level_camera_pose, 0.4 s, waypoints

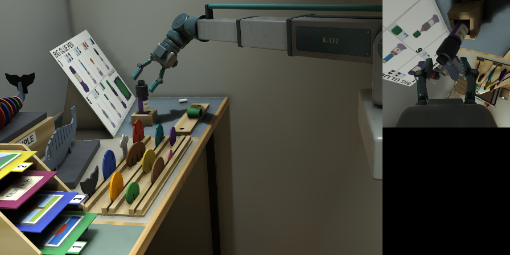R -185 397 1693, -66 70 -27, 73 51 -45, 61. Base. Camera 540, -2 32 95, 100 7 0
R454599673434570473573551455061 B500500500

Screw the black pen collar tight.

R453599675481597483592523531061 B500501500
